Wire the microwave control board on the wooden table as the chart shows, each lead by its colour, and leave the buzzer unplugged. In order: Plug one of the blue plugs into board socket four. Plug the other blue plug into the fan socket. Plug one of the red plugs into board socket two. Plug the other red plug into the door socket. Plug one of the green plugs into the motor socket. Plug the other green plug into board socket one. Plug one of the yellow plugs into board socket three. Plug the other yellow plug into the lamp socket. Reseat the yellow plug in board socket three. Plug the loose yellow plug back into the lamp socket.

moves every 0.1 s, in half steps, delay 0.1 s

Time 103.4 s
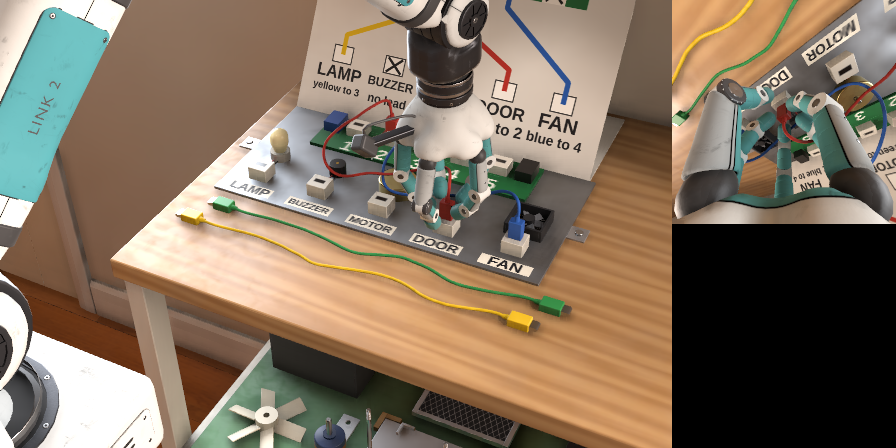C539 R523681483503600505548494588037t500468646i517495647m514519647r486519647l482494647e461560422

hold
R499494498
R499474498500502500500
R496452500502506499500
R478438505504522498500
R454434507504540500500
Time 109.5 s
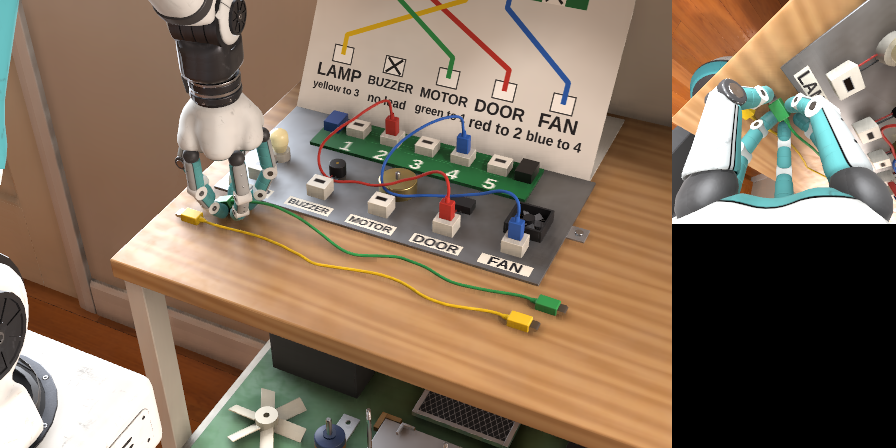C539 R459689498500600499587499451033t500466647i515495648m511516647r489516647l486496648e436555430

Rt500502500
Ri496502499
Rt500502500i497501499l504499499
Ri498501499
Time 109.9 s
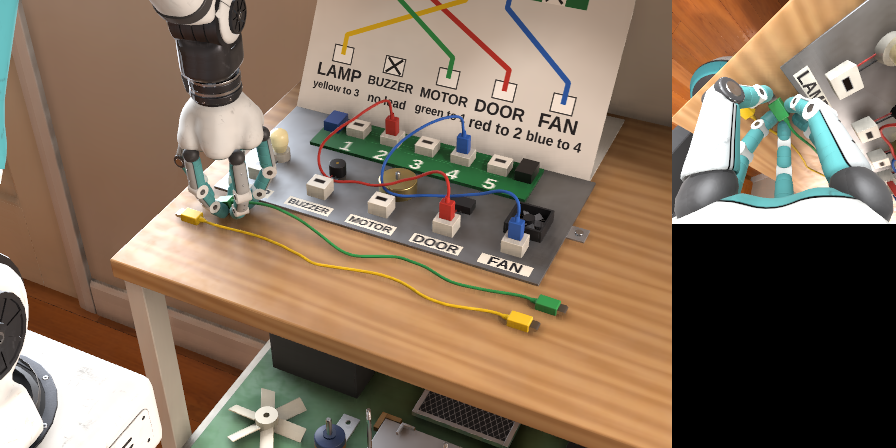C539 R460689498500600499587499451031t500467647i514495649m511515647r489515647l486496649e436555430

hold
Rl502500499
R504494496500508500500i497501499
R508472494499520498500
R516460487497536495500
R529468477496550493500
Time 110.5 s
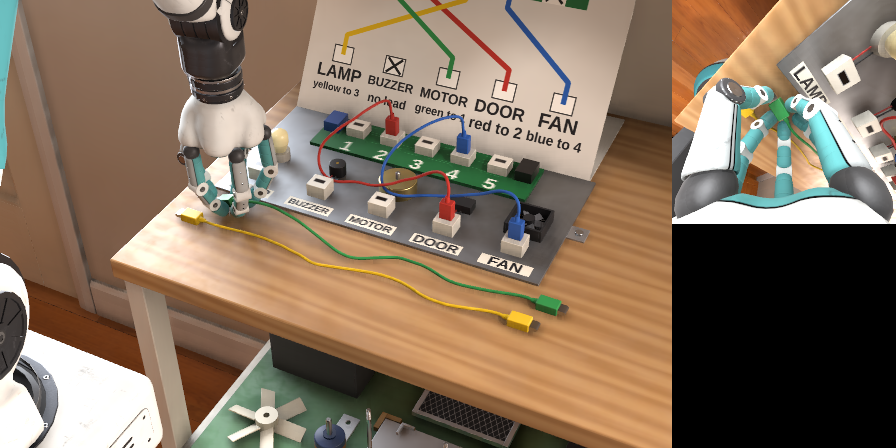C539 R460687498501600499584499445031t500467646i514496649m511515647r489515647l485496649e435554428

R537482472495560494500
R537490472493564495500i497500499
R537496475491562496500
R535498476491562496500
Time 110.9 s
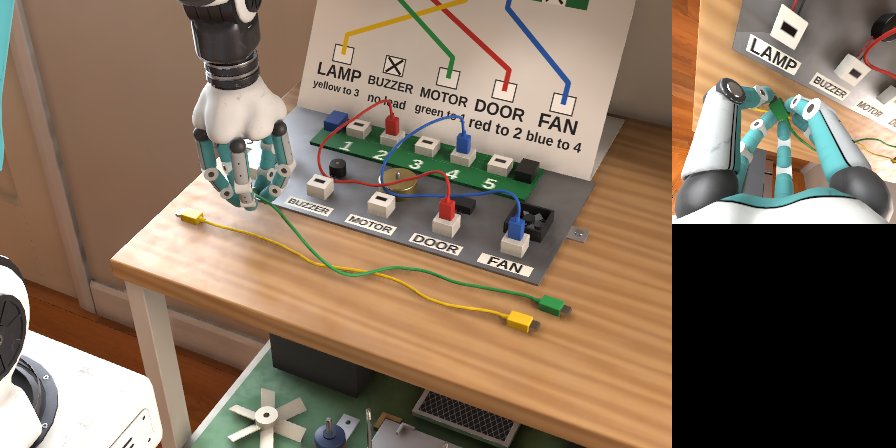C539 R468682492504600493547492412031t500467646i514496649m511515647r489515647l485495649e437552426

R534498474492564497500
R536498473492564497500
R537500472491562500500
R539500471491562500500
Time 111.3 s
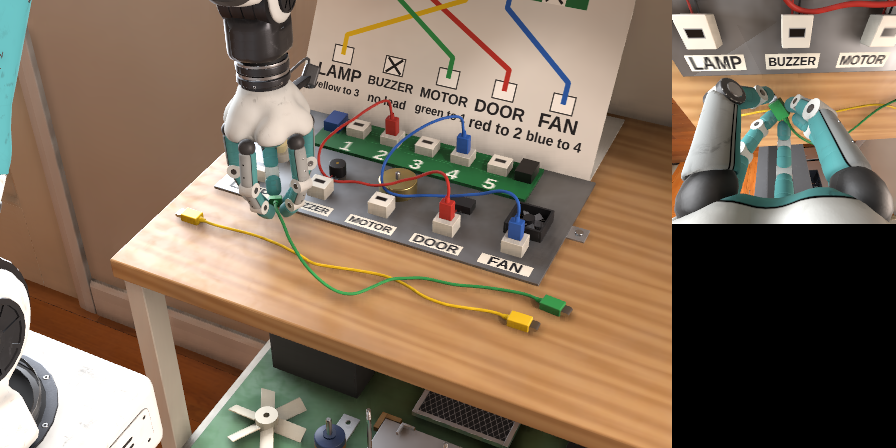C539 R476682486500599485501485401031t500467646i514496649m511515647r489515647l485495649e442554426

R540500473491556500500
R536502473492546502500
R526504480496532502500
hold
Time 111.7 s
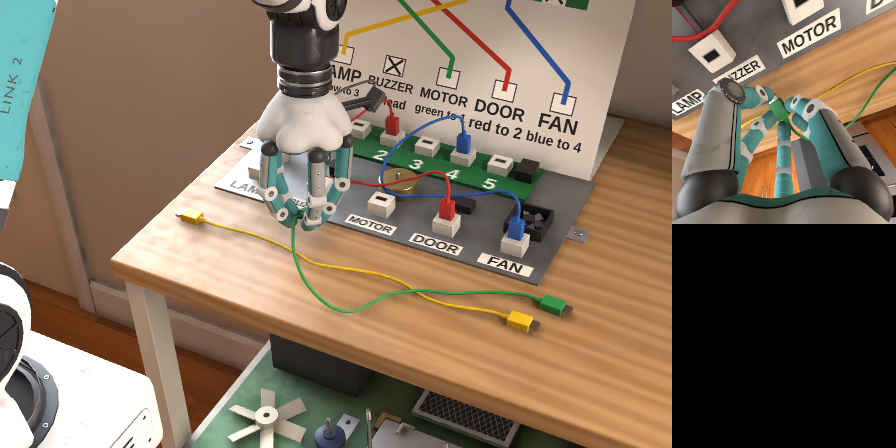C539 R483682481493598481465479408031t500467646i514496650m511515647r489515647l485495649e446556427

R503498496
hold
R499498498500500500500
R500502500
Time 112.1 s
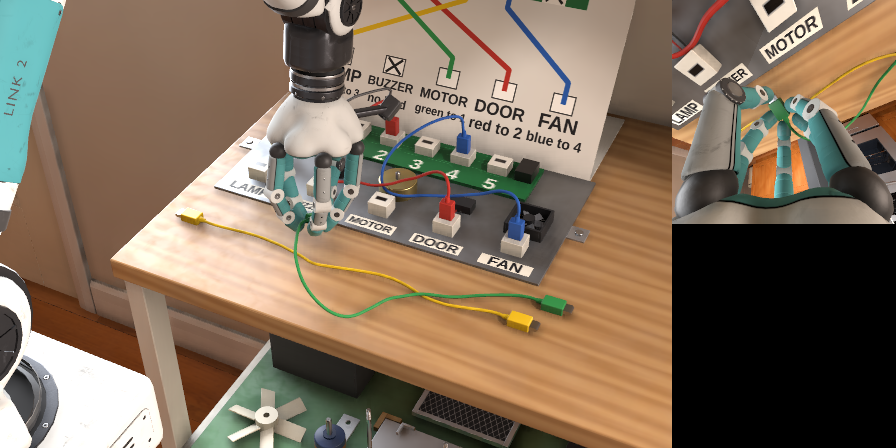C539 R485683480491598481460479411031t500467646i514496650m511515647r489515647l485495649e447556426

R502514504
R504522507
R505520509
R504514507
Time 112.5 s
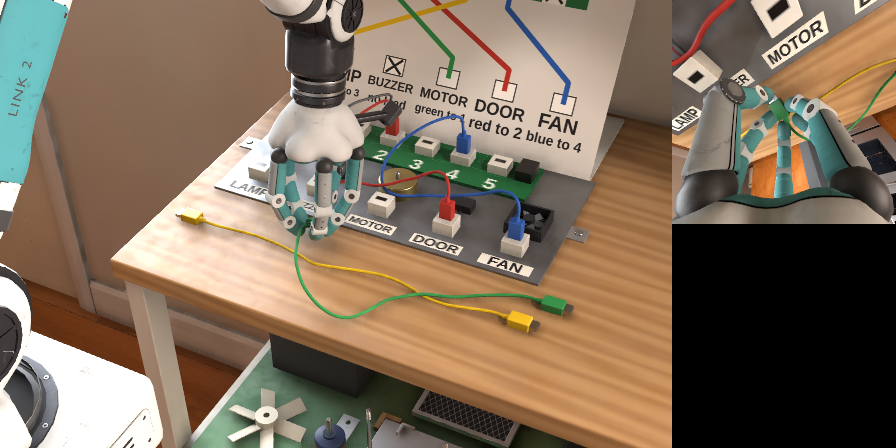C539 R485686481491598481460479411031t500467646i514496650m511515647r489515647l485495649e449558429

R505508509
R508502512
R507498510502500499500t500496502
R504494507504500498500t500492504
